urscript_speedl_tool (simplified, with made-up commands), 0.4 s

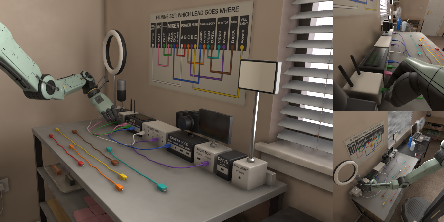R -240 373 1440, 44 84 31, 44 10 -89, 0, tips 19 43 148, 22 70 150, 8 54 76, -14 51 68. Base. Camera 1217, 1 22 98, 100 -3 0

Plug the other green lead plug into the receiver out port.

speedl(in_tool([0.006, 0.000, 0.001, 0.00, 0.00, 0.00]), a=5)
rq_move(254)
set_thumb([-0.016, -0.034, 0.007])
set_index([-0.005, 0.033, 0.010])
set_middle([0.000, 0.000, 0.000])
set_ring([0.000, 0.000, 0.000])
set_base([0.000, 0.000, 0.000])
